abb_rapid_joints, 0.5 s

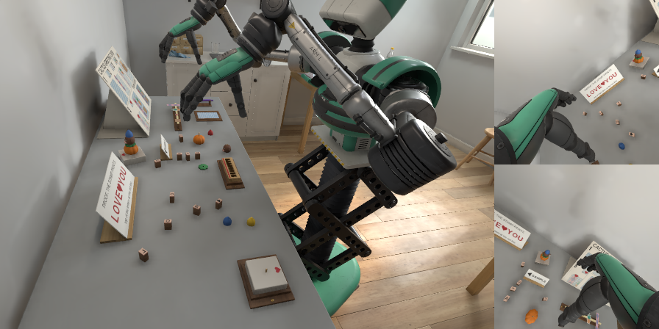R joints 83 46 -44 101 -121 100 -141, 560 -220 326, 0 0 -100, 100 0 0, 96, tips 15 -12 123, 21 106 124, 4 106 125, -13 107 122, -28 104 102. L joints 89 60 -51 116 70 -97 47, 495 224 326, 0 0 -100, -100 0 0, 96, tips 15 12 123, 21 -106 124, 4 -106 125, -13 -107 122, -28 -104 102. Torso joints 241. Base. Camera 565 769 550, -23 -81 -54, -97 20 10
T_ROB_R: MoveAbsJ [83.5,46.2,-44.2,101.3,-121.4,99.6,-141.5], vmax, fine, tool0;
T_ROB_R: g_MoveTo 96.0;
T_ROB_R: Set_thumb [14.9,-12.0,123.1];
T_ROB_R: Set_index [21.1,105.6,124.2];
T_ROB_R: Set_middle [3.9,106.3,125.3];
T_ROB_R: Set_ring [-12.6,106.7,121.6];
T_ROB_R: Set_little [-28.2,104.3,102.2];
T_ROB_L: MoveAbsJ [88.5,59.8,-51.0,116.0,69.8,-96.9,47.4], vmax, fine, tool0;
T_ROB_L: g_MoveTo 96.0;
T_ROB_L: Set_thumb [15.1,12.0,123.1];
T_ROB_L: Set_index [21.1,-105.7,124.2];
T_ROB_L: Set_middle [4.0,-106.2,125.3];
T_ROB_L: Set_ring [-12.5,-106.9,121.5];
T_ROB_L: Set_little [-28.1,-104.4,102.2];
Set_torso [241.2];
Set_base [0.0,0.0,0.0];

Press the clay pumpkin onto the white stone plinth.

T_ROB_R: MoveAbsJ [83.6,46.1,-44.2,101.6,-121.4,99.9,-141.2], vmax, fine, tool0;
T_ROB_L: MoveAbsJ [88.4,60.3,-50.7,116.4,70.1,-96.8,47.3], vmax, fine, tool0;
Set_base [31.7,-41.7,3.6];
